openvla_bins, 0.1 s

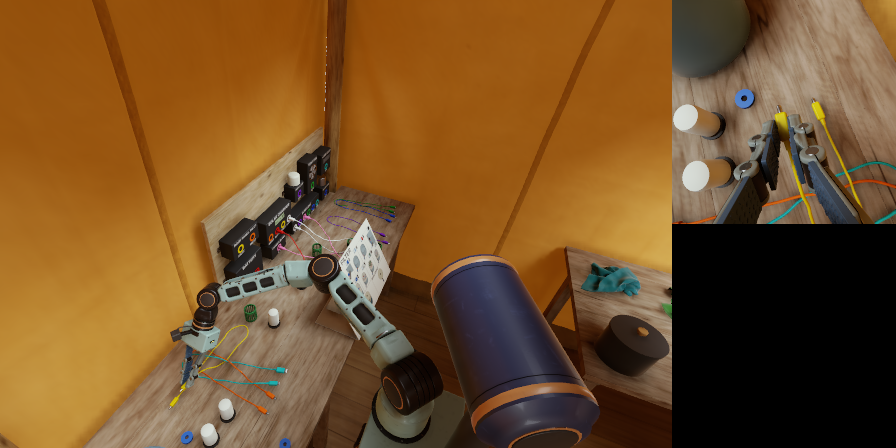R -457 478 1069, -31 94 14, -88 -33 35, 12. Base. Camera 1184, 5 -79 -61

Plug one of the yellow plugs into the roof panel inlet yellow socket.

134 108 126 129 131 131 0 128 128 128
